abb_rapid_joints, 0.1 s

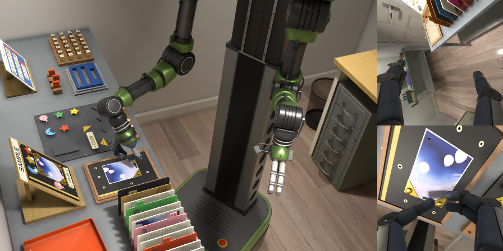R joints 8 -1 88 40 -95 79, 447 -199 37, 0 1 -100, 6 -100 -1, 17, tips 0 -18 129, 12 17 130, -12 16 131. L joints 26 -18 138 0 -110 -1, 405 374 261, 69 32 -65, -59 -28 -76, 126, tips 0 75 145, 12 -74 147, -12 -74 147. Torso joints 761. Base. Camera 1414 688 1434, -62 -40 -68, -60 80 8
T_ROB_R: MoveAbsJ [8.0,-0.6,87.6,40.0,-95.0,79.5], vmax, fine, tool0;
T_ROB_R: g_MoveTo 17.2;
T_ROB_R: Set_thumb [0.0,-17.6,129.4];
T_ROB_R: Set_index [11.5,16.8,130.4];
T_ROB_R: Set_middle [-11.5,16.5,130.6];
T_ROB_L: MoveAbsJ [25.7,-18.4,138.0,0.4,-110.2,-0.6], vmax, fine, tool0;
T_ROB_L: g_MoveTo 126.1;
T_ROB_L: Set_thumb [0.0,75.2,145.4];
T_ROB_L: Set_index [11.5,-74.1,146.5];
T_ROB_L: Set_middle [-11.5,-74.1,146.5];
Set_torso [761.2];
Set_base [0.0,0.0,0.0];

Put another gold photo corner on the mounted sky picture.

T_ROB_R: MoveAbsJ [19.4,0.7,85.8,38.6,-103.0,69.7], vmax, fine, tool0;
T_ROB_R: g_MoveTo 16.9;
T_ROB_R: Set_thumb [0.0,-17.2,129.3];
T_ROB_R: Set_index [11.5,17.0,130.4];
T_ROB_R: Set_middle [-11.5,16.1,130.5];
T_ROB_L: MoveAbsJ [25.6,-18.4,138.0,0.3,-110.2,-0.6], vmax, fine, tool0;
Set_base [0.2,0.0,0.0];
